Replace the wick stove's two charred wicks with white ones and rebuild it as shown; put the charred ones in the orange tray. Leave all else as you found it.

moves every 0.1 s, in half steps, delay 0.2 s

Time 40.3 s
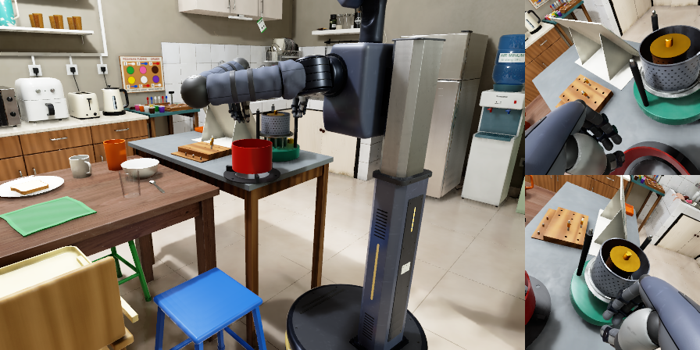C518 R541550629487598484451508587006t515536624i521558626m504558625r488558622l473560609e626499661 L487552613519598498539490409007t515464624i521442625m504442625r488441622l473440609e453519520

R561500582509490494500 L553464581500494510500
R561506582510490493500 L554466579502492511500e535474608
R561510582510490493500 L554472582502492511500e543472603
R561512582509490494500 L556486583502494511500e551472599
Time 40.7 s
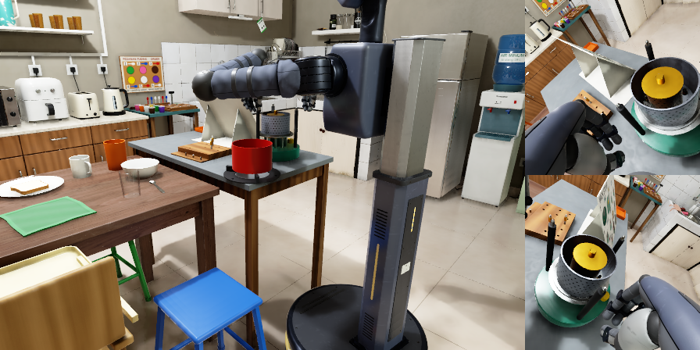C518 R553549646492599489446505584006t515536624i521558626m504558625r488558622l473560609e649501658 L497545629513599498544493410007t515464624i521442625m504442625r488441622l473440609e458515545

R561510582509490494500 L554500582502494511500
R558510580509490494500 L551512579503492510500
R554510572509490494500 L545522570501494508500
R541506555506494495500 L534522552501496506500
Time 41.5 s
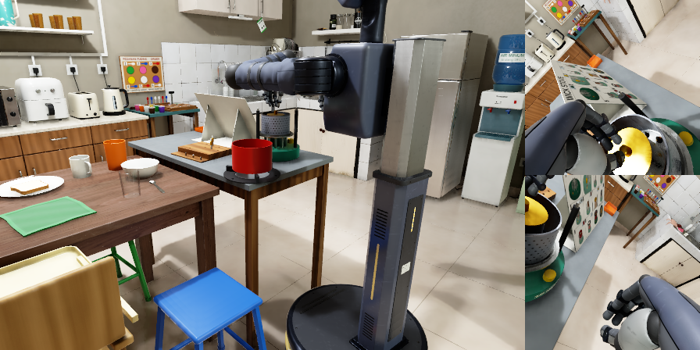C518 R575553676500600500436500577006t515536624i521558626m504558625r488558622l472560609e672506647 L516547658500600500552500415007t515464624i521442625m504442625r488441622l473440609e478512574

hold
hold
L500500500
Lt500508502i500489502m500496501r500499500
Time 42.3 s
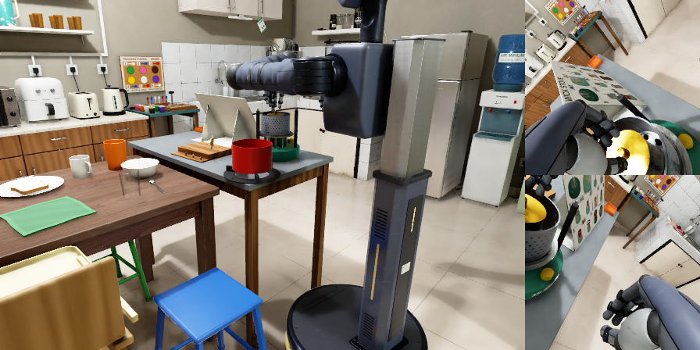C518 R575553676500600500436500577006t515536624i521558626m504558625r488558622l473560609e671506647 L516547657500600500552500415061t514491627i522410626m503419627r487428624l471433610e478512574

Li500480487l500459478
Lt501509491m500489492r501487492l503478483
Lt502503497r500492493l503491491
L500502500l501495493
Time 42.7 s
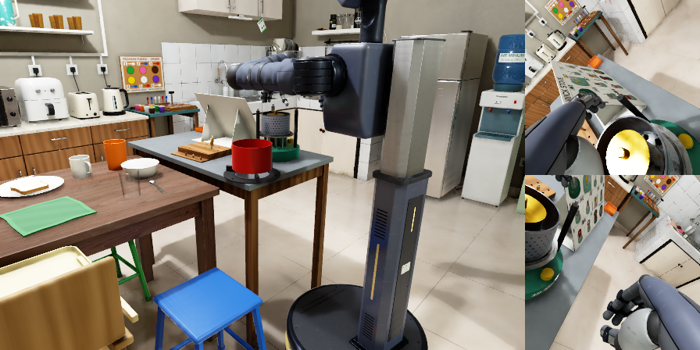C518 R575553676500600500436500577006t515536624i521558626m504558625r488558622l473560609e671506647 L516547658500600500552500415096t513535607i522372608m504371609r488375609l468380590e478512574

L500514500r500496497
L500528500
L500540500
L500546500
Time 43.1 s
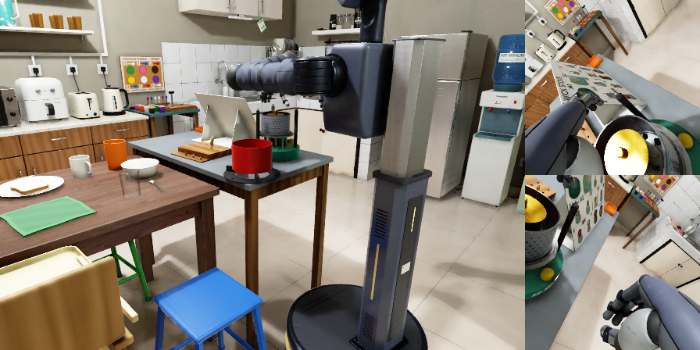C518 R575553676500600500436500577006t515536624i521558626m504558625r488558622l473560609e671506647 L516550658500600500552500415096t515536606i522371607m504369608r487369604l470377586e478514574

L498538499e498516496
L498526499e496508495
L500514500
hold
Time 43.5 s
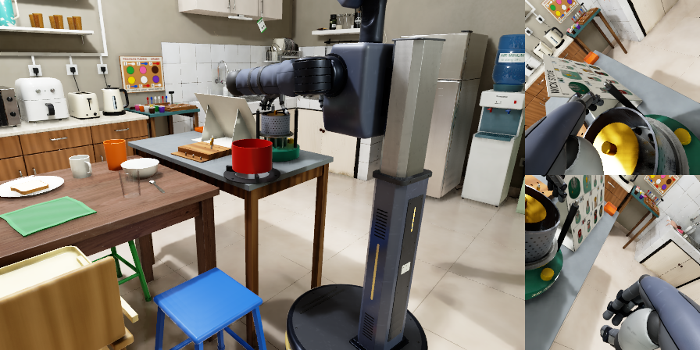C518 R575553676500600500436500577006t515536624i521558626m504558625r488558622l473560609e671506647 L516558658500600500552500415096t515536606i522371607m504369608r487369605l470377586e478518573

hold
hold
Lt500495504i499504504m500505504r500505505l502506506
hold
Lt500496504i500504504m500505504r500506505l501505506
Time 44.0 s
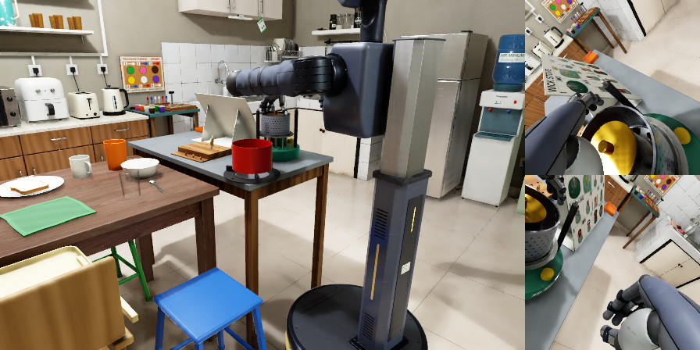C518 R575553676500600500436500577006t515536624i521558626m504558625r488558622l473560609e671506647 L516559658500600500552500415096t515536607i521371608m504370609r487370605l471379588e478518573

Lt500497503i500505504m500504504r500507505l500506505
Li500505504m500504504r500507505
Lt500497502i500505504m500504504r500506504l500505504
Lt500497502i500505504m500505504r500505504l500505504
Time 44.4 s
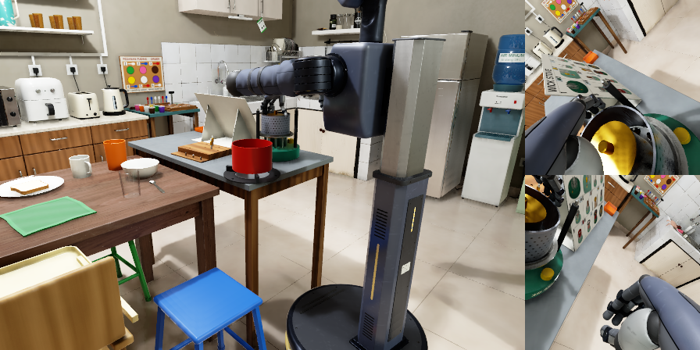C518 R575553676500600500436500577006t515536624i521558626m504558625r488558622l473560609e671506647 L516559658500600500552500415096t515530612i521378613m504376614r487378613l472388597e478518573

Lt500497503i500505504m500506504r500505504l500505504
Lt500497502i500501500m500503502r500505503
Lt500498501i500504501m500501500r500503501l500497497
Lt500493503i500506502m500502500r500503501
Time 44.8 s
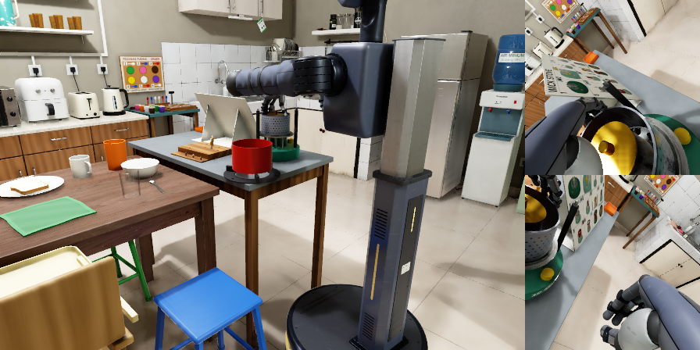C518 R575553676500600500436500577006t515536624i521558626m504558625r488558622l472560609e671506647 L516558658500600500552500415096t515528614i521381617m504381618r487384617l472394601e478518573

Lt500489505i500509504m500505500r500503501
L500496500t499490505m500505501
L500486500t498492503r500504502
L499472502t496494502i500510504r501505502
L500458500m501506502
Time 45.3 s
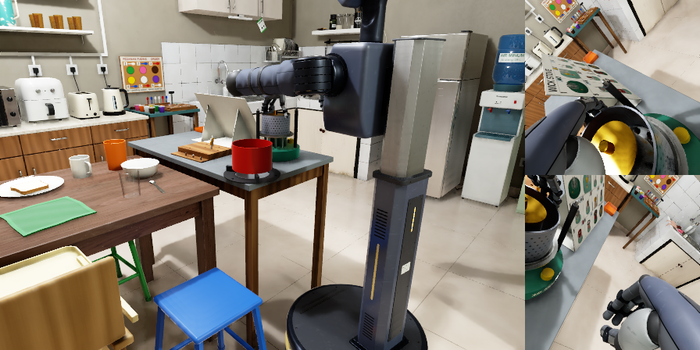C518 R575553675500600500436500577006t515536624i521558626m504558625r488558622l473560609e671506647 L516558658500600500552500415096t517524616i521381616m504380617r487384616l473392600e478517573

L501442498r501506502
L501428498
Re500502500 L500422500e504452505
L500418500t496495502
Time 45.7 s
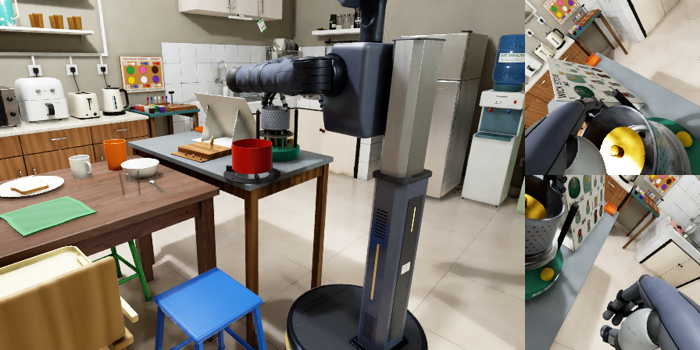C518 R575553676500600500436500577006t515536624i521558626m504558625r488558622l473560609e671506647 L516548658500600500552500415096t516524617i521381616m504380617r488384617l473392600e478512574

L500420500
L500430500t496496501m500507502
L500446500
L498462499
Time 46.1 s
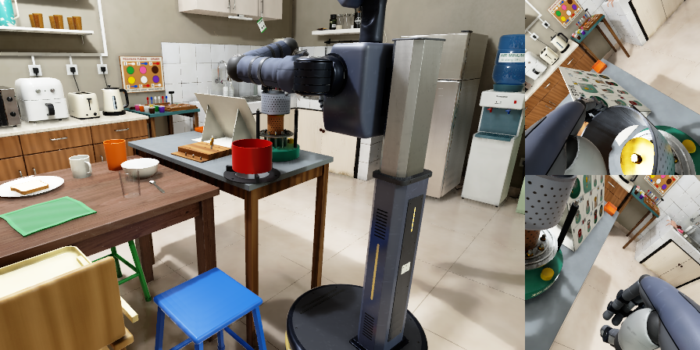C518 R575553676500600500436500577006t515536624i521558626m504558625r488558622l473560609e671506647 L516530658500600500552500415096t515524617i521381616m504380617r488384616l473392600e480502575

L500478497
L500490500
L500498500
Lt496497501i499510505
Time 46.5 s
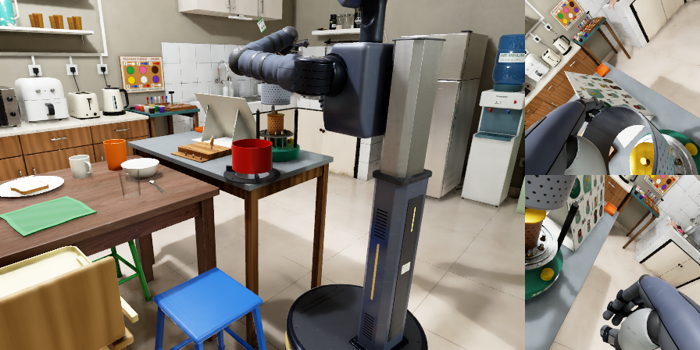C518 R575553676500600500436500577006t515536624i521558626m504558625r488558622l473560609e671506647 L516523658500600500552500415096t516524617i521381616m504380617r488384616l473392599e481499575

hold
R494498498 L489498495
R485496494 L472494487
R470494490500498500500 L448492477
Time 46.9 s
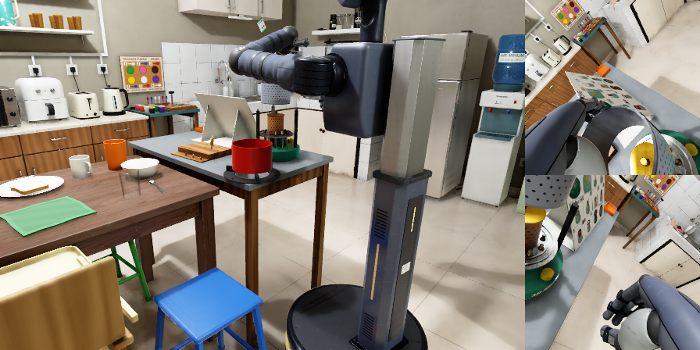C518 R575553676500600500436500577006t515536624i521558626m504558625r488558622l472560609e671506648 L516523658500600500552500415096t515525617i521381616m504380617r488384617l473392599e480499575

R456492485500496500500e465488521 L428488467e456500455
R444490481500496500500e454484526 L413486459e448500442
R437486478500494500500 L407484457t498497501r501507502e450498439
R434486479500494500500 L407492457498502499500
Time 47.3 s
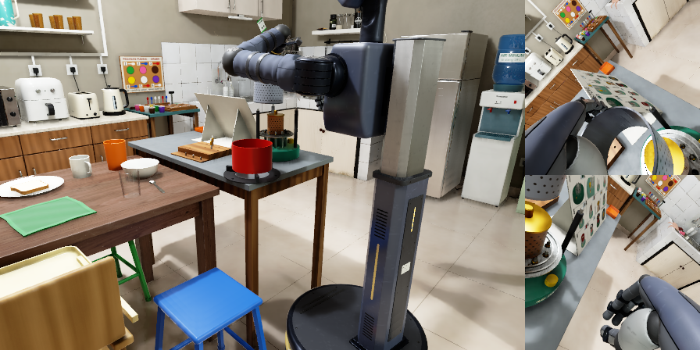C518 R567552673500600500434500576006t515536624i521558626m504558625r488558622l472560609e663504652 L503521652500600500552500415096t515525617i521381617m504380617r488384617l473392599e471500565

R434486479502496501500 L409500458
R434486479502496501500 L411514459
R434488479500494500500 L412526461
R434488479500494500500 L418540463
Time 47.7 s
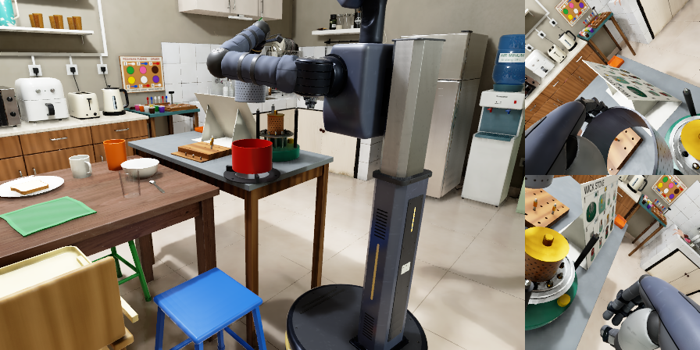C518 R553548669500600500432500573006t515536624i521558626m504558625r488558622l473560609e649502658 L482521643501600500551499414096t516525617i521382617m504381617r488385616l473392599e461503552

R434486479500496500500 L432550468e476528445
R434488479500496500500 L454564479e485532457
R434492479499494502500 L478582489e490536470
R434500482499494502500e436492503 L494596498
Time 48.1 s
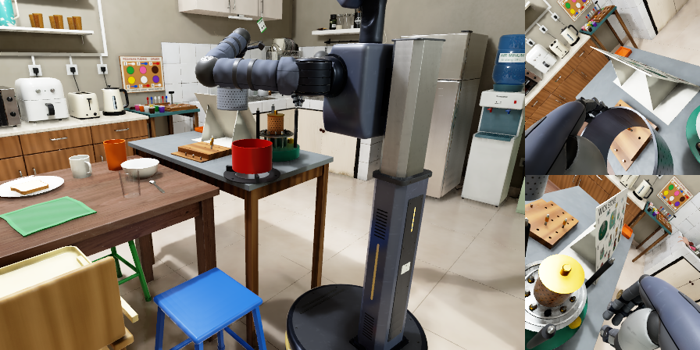C518 R538546664501600500429500570006t515536624i521558626m504558625r488558622l472560609e634499661 L466530635501600500551499414096t516525617i521382617m504381617r488385616l473392599e456510540

R434506482502496501500 L498600499500498500500
R440510481502496501500 L498600499
R449512482500496500500 L498602496
R461506486500496500500 L498600499
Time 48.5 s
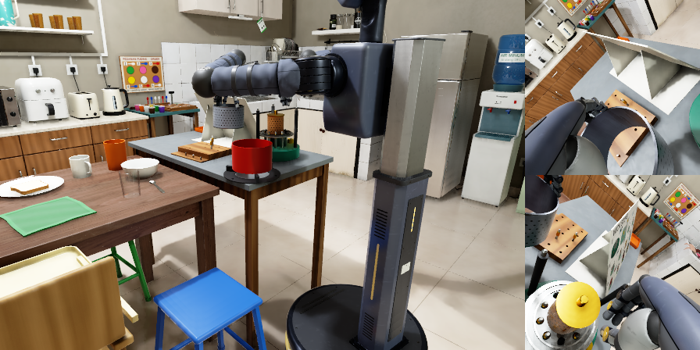C518 R523546660500600500426500567006t515536624i521558626m504558625r488558622l473560609e619498661 L464552634501600499552499415096t516525617i521382617m504381617r488385616l473392599e455519536

R474504491 L498600499m501507502
R486502495 L501592498
R494502498 L500582497
R498500499 L498562499
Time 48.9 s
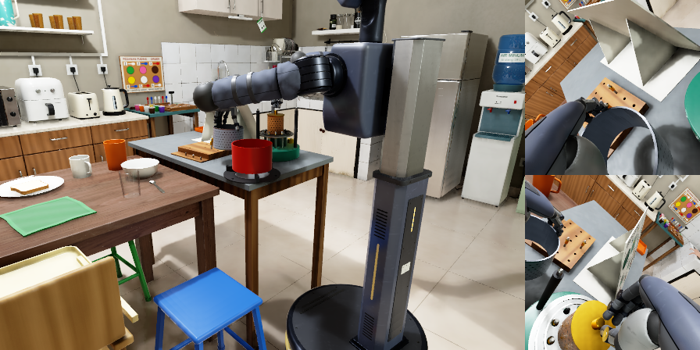C518 R515548657500600500425500566006t515536624i521558626m504558625r488558622l473560609e612499660 L463575634501600499552499415096t516525617i521382617m504381617r488385616l473392599e457529534

L500540500
L500522500e501506498
L501508498e499496502
hold
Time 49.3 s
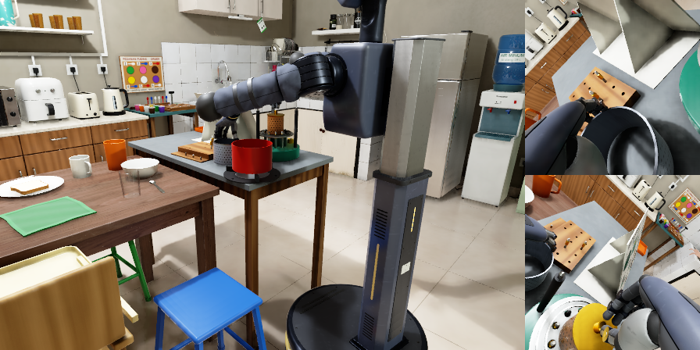C518 R514548657500600500425500566006t515536624i521558626m504558625r488558622l472560609e612499660 L463587634501600500552499415096t516525617i521382617m504381617r488385617l473392599e458534533

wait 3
Ri500501500
Rt499494502i501507502m500503501r500499499
Rt499480503i501523503m500515503r501490492l502495498
Rt499464502i502537501m501531503r502480473l506483487
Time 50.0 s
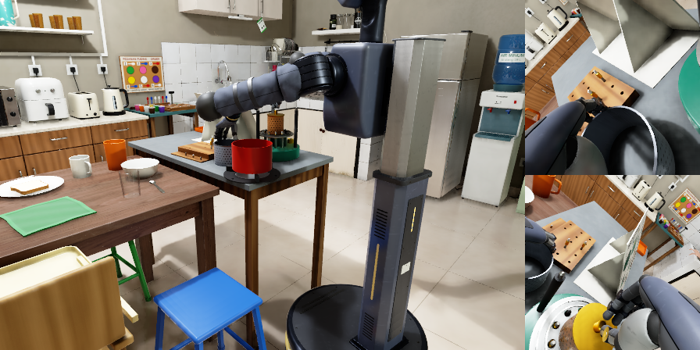C518 R515548657500600500425500566007t515536624i521558626m504558625r488558622l473560609e612499660 L463587634501600500552500415096t516525617i521382617m504381617r488385617l473392599e458533533

Rt500459498i502540497m502541500r502483457l508477468
Rt501469496m502532498r501494457l505483459
Rm502520496r500501471l501495467
Rr500501490
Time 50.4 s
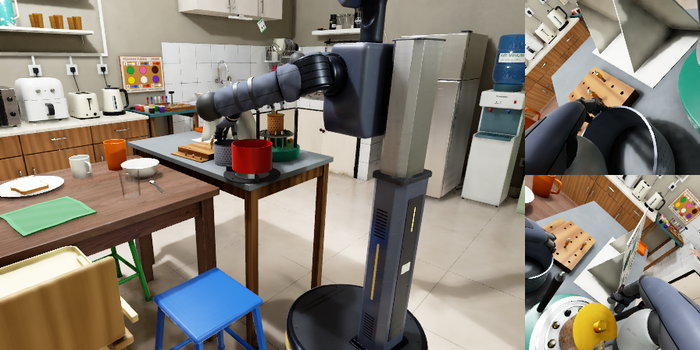C518 R515548657500600500425500566082t514499626i523598627m505593628r490538587l479539587e612499660 L463587634501600500552500415096t516525617i521382617m504381617r488385617l473392599e458533533

Ri500503499r500499497l499503493
R500502500t500503501i500498500m500496500r500500498l500501496
R500514500t500505502m500496501
R499530502t500521504i500490503m500488501r500500497l500500497
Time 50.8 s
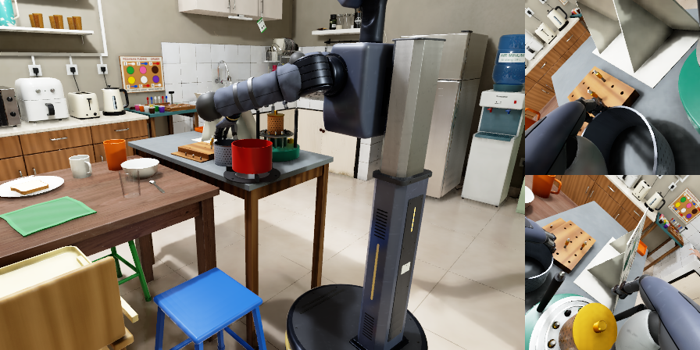C518 R515548657500600500425500566096t515489623i523604625m506605625r490539568l478539561e612499660 L463587634501600500552500415096t516525617i521382617m504381617r488385617l473392599e458533533

R500542503499498502500t500505501i500502499m500498500r500501499l500500499
R502548501t500519502i500496501m500491500r500501498l500500498
R500542500500500500500t500491498i500505498m500504499r500501501l501500501
R499530502t500491498r500500501
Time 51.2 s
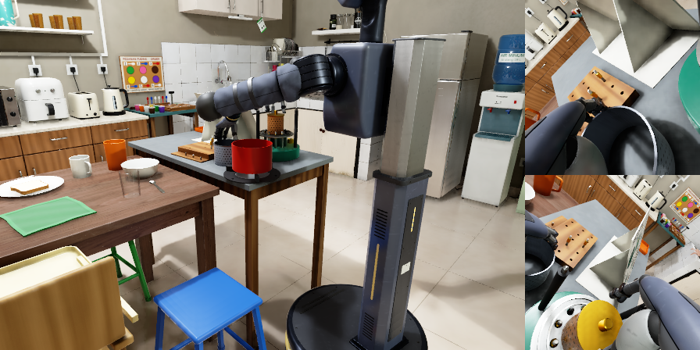C518 R515556657500600499424500565081t515501626i523598627m506597626r490540565l478539559e613504661 L463587634501600500552500415096t516525617i521382617m504381617r488385617l473392599e458533533

R500518500t500487497i500504498m500506499
Rt500492498m500503500
R500500500t500498500i501505498
Ri501506497
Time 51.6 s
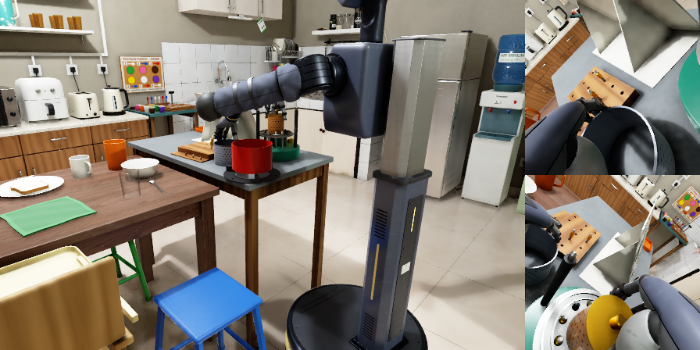C518 R514560657500600500424500565092t515492624i523598627m506601625r490540566l479539560e612506661 L463587634501600500552500415096t516525617i521382617m504381617r488385617l473392599e458533533

Rt500508501i501507498m500495500 L500504500t499497501i500507503m501506502r501504502
Rt500506500i500506498 Lt499499501i500502501m500502501r500501501l500499500
Rt500505500i500504499m500495500 L500502500t499501499i500499499m500499499r500499499
Rt500504500m500495501 L500500500t501502498i500498498m500498498r500498498l500498498
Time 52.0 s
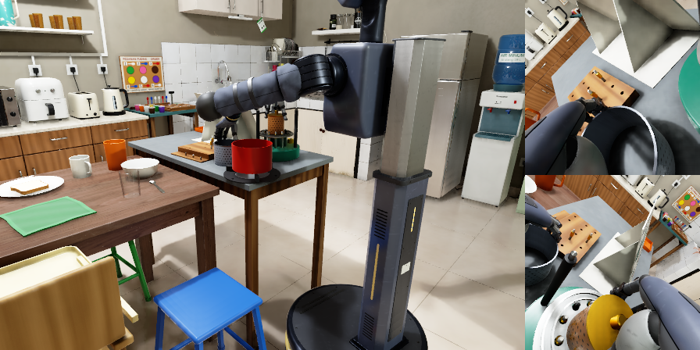C518 R515560657500600500424500565091t515495625i524602626m506599625r490540566l479539560e612506661 L463587634501600500552500415096t516525617i521381616m504380617r488384617l473391599e458533534

Rt500505500m500495500 Lt502503497i500497497m500497497r500497497l500497497
Rt500505500m500495500 L500498500t498504497i500496497m500496496r500496497l500495496
Rt500505500m500495500 L501494498t497509491i500490492m500491493r500491493l498485486
Rt500505500m500495500 L503488500t498507493i500492494r500491493l498488489
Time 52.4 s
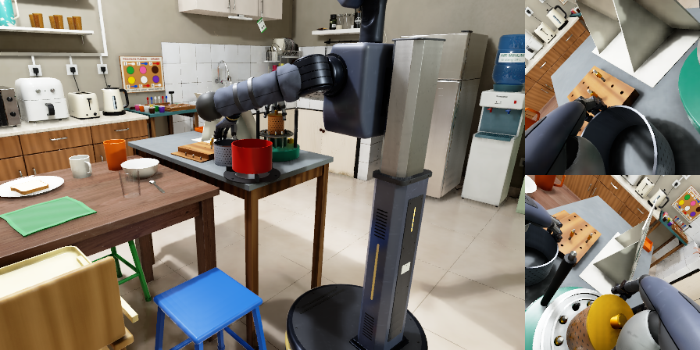C518 R514560657500600500424500565083t515500624i524604625m506593625r490540566l479539560e612506661 L463587634501600499552499415096t518528614i521379614m504378615r488382614l472389597e458533534

Rt500505500m500495500 L500480500i500495495r500491492l498491491
Rt500504500i500498501m500499500 L499472502t500501498r500494495l499496495
Rt500510501i500494502m500495500r500500498l500500498 L498466499
Rt500516500i500491502m500492499r500500497 L494460495l500499498
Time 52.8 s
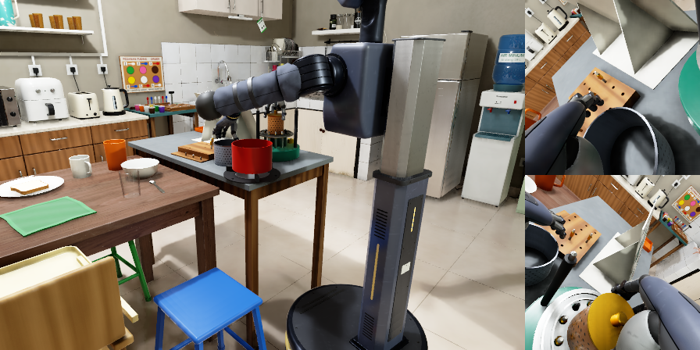C518 R514560657500600500424500565079t515504624i524604625m506590625r490540566l479539560e612506661 L463583634501600500552499415096t515536606i522370607m504369609r487371605l470376585e457532534

Rt500518500i500493502m500490499l501500497 L488452493
Rm500489499r500500497 L485448494
R500498500t500517499i499496501r500500497l501501497 L485448494
R500488500i499494501 L486446492l499498497
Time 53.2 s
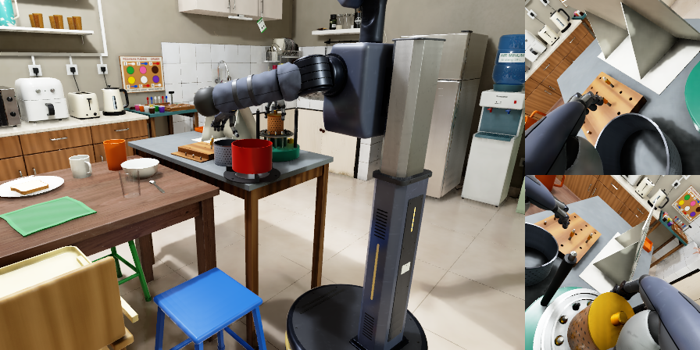C518 R514560657500600500424500565074t515506625i524599626m506590625r490540564l479539557e612506661 L461574633501600500552499415096t515536606i522370607m504369609r487369604l470377586e456528532

R500474500r500500497l500500498 L486446492
R500456500i500496501m500488499r500500497l500500498 L486450492500500503500e494472495
R501442498 L488454493
R500432500r500501497l500501498 L489460495
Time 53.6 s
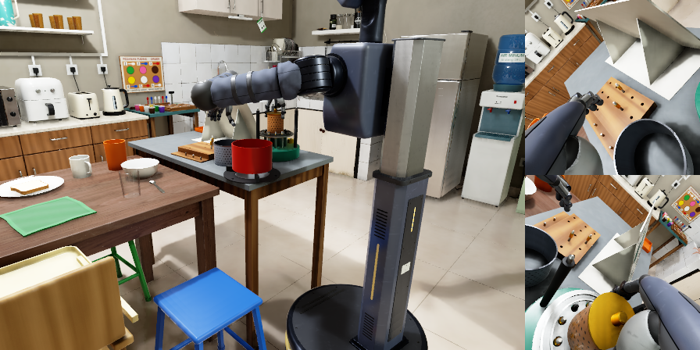C518 R514557657500600500424500565073t516506625i524597627m506590625r490540560l479540554e612503661 L458563631501600500552499415096t515536606i522370607m504369609r487369604l470377586e455522531

R500432500 L491468496
R500444500 L492478497
R500462500i499495501r500501499l500501499 L494484498
R500482500 L498492499
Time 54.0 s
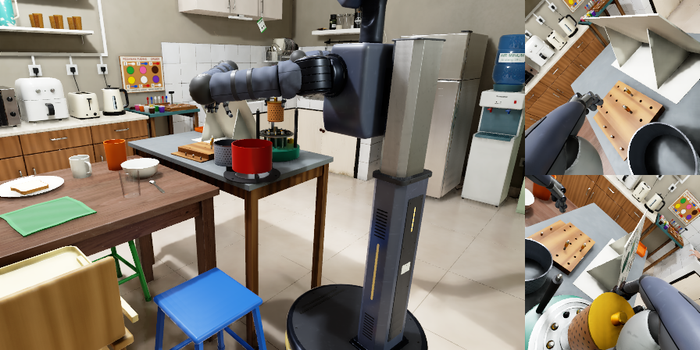C518 R514541657500600500424500565074t516506625i524599626m506590626r490541557l479541552e613496660 L455554630500600500552500415096t515536606i522370607m504369609r487369604l470377586e454519530

R500494500
Rr499501499
hold
hold
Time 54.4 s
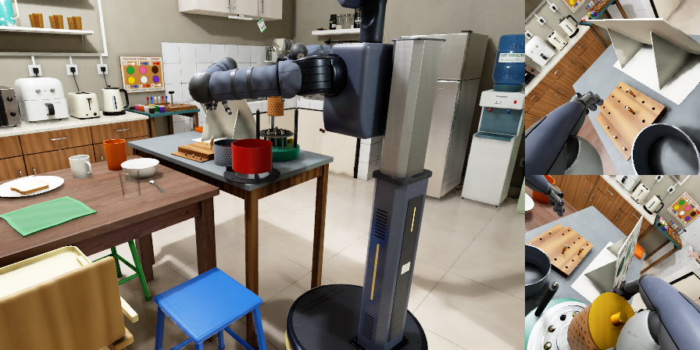C518 R514539657500600500424500565073t516506625i524598627m506590626r490542556l478542551e613495660 L455553630500600500552500415096t515536606i522370607m504369609r487369604l470377586e454519530

Lt500498503i500503504m500502501r500502501
Lt501492509i501510510m501507506r499519508l500505505
Lt501484513i502515513m502515512r500566503l503539519
Lt500479513i502520513m502518513r502582477l507574504
Lt501483509i501516509m501518511r503567454l508576470
Ll506545456
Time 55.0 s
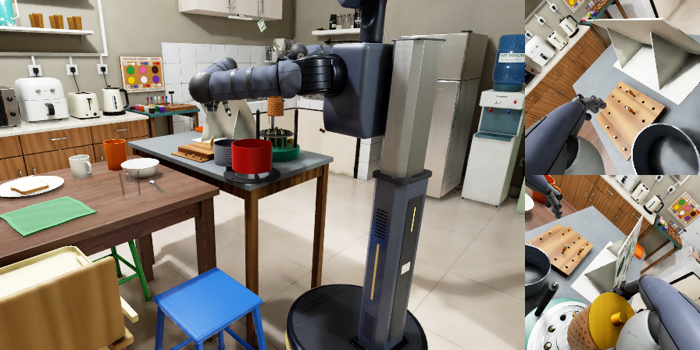C518 R514539657500600500424500565073t516506625i524598627m506590626r490542556l478542551e613495660 L455553630500600500552500415096t515523618i523384619m506382619r487430609l473416606e454519530

Lt501496502l502513467
Lt499499501l500500489
R503500502 L502498501500502500500t499491501i500504501m500505500r500500498l501500496
R516506512 L517490507500504500500t499484501i500512501m500513500
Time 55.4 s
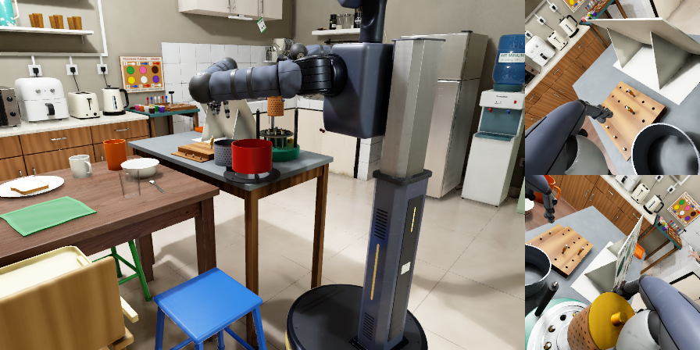C518 R514539657500600500424500565073t516506625i524598627m506590626r490542556l478542551e613495660 L455553630500600500552500415096t516512623i523394624m506393625r490460568l478461562e454519530

R533514526 L535478516500506500500t500485501i500512501
R553524539t499517499i500497501r500501499 L557466524500512500500i500512500m500513500
R570532544 L572458533500516500500t500493501i500511500m500512501
R576538538502500501500e580518502 L580454536500516500500t500494499i500512500m500512500e515478551
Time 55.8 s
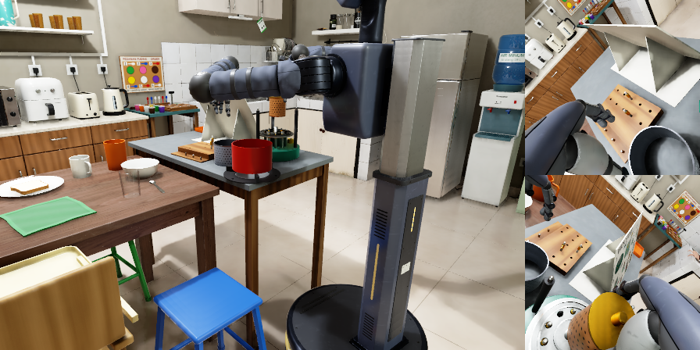C518 R519542661500600500424500565073t516506625i524598627m506590626r490542556l478542551e620498661 L460550632500600500549500413078t515499624i523406625m506405625r490460566l479461560e455517535

R577540527 L583456536500518500500t500500498i500505500m500505500e517476552
R577538509 L586468538500518500500t500494499i500505500m500505500e521482555
R576540498 L589482540500518500500t500501500i500501500e524488555
R573548489 L591498542500520500500t500494500i500505500m500505500r500500498l500500498
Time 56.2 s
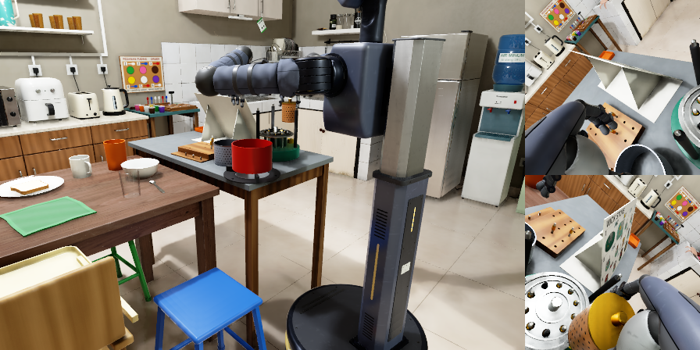C518 R536550669499600501424499565074t515506625i524600626m506590626r490543556l478542551e638502660 L478541641499600500536500407061t515493625i523417625m506417625r490460566l479461560e459513546

R567558480 L591512542500520500500i500502500m500501500r501500500l500500499
R553570475 L589520541501518498500t500495500i500502500m500502500
R543580472 L584528537501518498500t500499500i500499500m500499500r500500501l500500501
R540584470 L569546531500516500500
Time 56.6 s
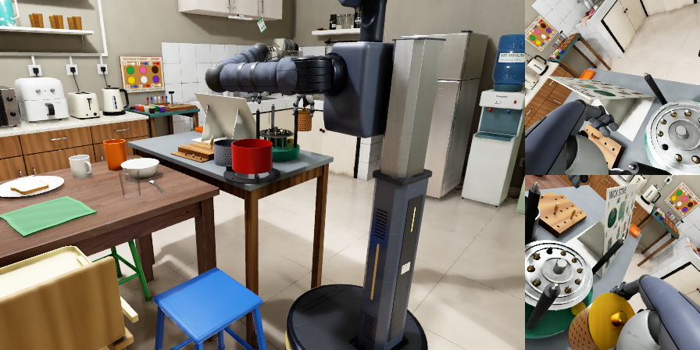C518 R551562665499600501424499565074t515506624i524600626m506590626r490543556l478542551e652508657 L498541650499600500522500403052t515488625i523421626m506421625r490460565l479461559e466513559

R538582468 L551562522500512500500e521528523
R531572471 L532576514e513536509
R525560476 L518580506501502498500e507540500
R512544487 L509564504501502498500t500499500
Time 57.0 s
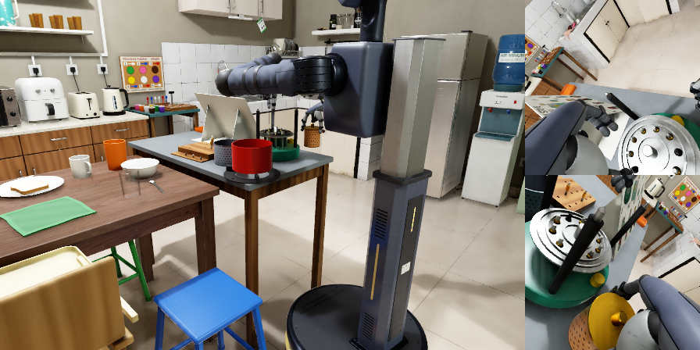C518 R560581659499600500424499565074t515506624i524600626m506590626r490543556l478542551e658516654 L512553656500600499512500401052t515487625i523420625m506420625r490460566l478461560e471520566

R504528495 L506544502
R500514500503500500500 L504522501502502501500
hold
L498500499500500500500
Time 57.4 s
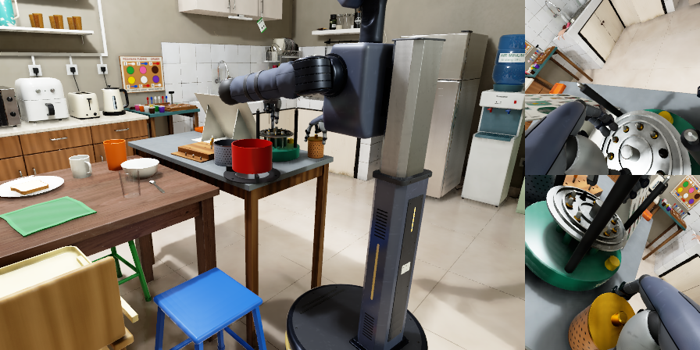C518 R563589656499600501424499565074t515506624i524600626m506590626r490543556l478542551e659519654 L515565657500600500511500401052t515487625i523420625m506420625r490460566l478461560e472525565

L498500499
Rt501512500i499497501m500491499 L500502500t500496500i500504500m500504500
Rt500504500i500499500m500497500 L500516500t500495500i500505500m500505500
R501500498t500499500i500501500m500501500 L498532499m500505500
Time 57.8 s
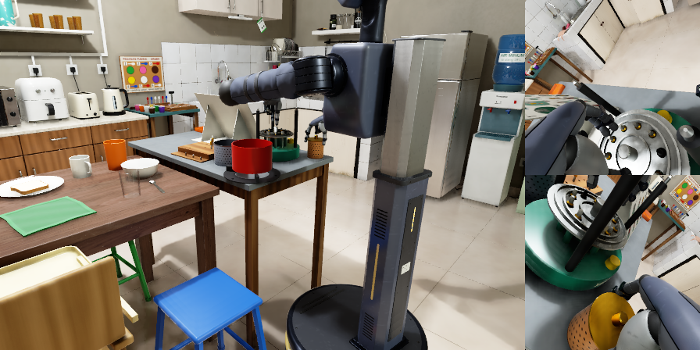C518 R563589657499600502424498565074t515506624i524600626m506590626r490543556l478542551e659519654 L514566657500600500510500401052t515486625i523420625m506420625r490460566l478461560e472525565

R501498498t500498500i500501500m500502500 L498538499498498499500t499495500i500505500m501505500
R500498500t500498500m500504500 L498532499t499495500i500505500m501505500
R499496502t500497500m500505500 L500518500t500495500i500505500m500505500
R500494500t500489500i500503499m500509500r500498504l501498502 Lt500495500i500505500m500505500
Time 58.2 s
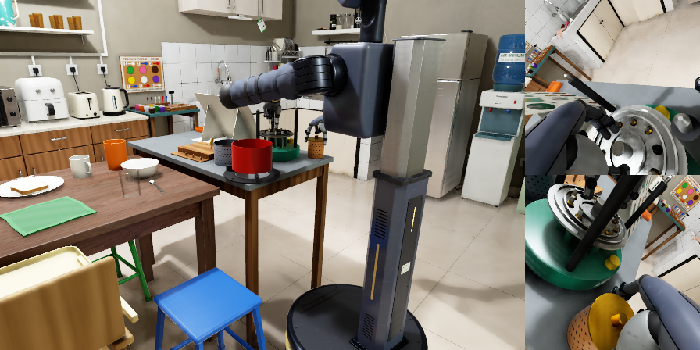C518 R563589656499600502424499565078t515503624i524601626m506592626r490543556l478542551e659519654 L514572657500600499511499401040t515481625i523426626m506426625r490460566l478461560e473529565

R498488499i500504499r500499504l501497503 Lt500494500i500505500m500505500
R498480499i500504499r500498507l501498506 Lt500494500i500505500m500505500
R500472500l500499504 Lt500494500i500506500m500505500
R502464501r500500504 Lt500494500i500505500m500506500
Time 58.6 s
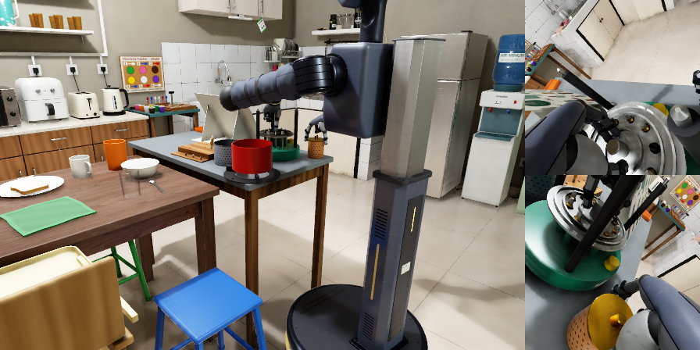C518 R562587656499600502424498565095t514493624i524604625m506601626r490541559l479539554e659518654 L514574657500600499511499401027t515474625i523432626m506432626r490460566l478461560e473530565

R506458505499502502500i500498501r500500502l500500502 Lt500494500i500506500m500506500
R515454511499504502500i500496501r500500502e520470493 Lt500496500i500506500m500506500
R524454515498506499500r500500502l501500502e525472489 Lt500495498i500502499m500502499
R529454518498506499500r500500502 Lt501488496i499505498m500504497r500500498l500500498
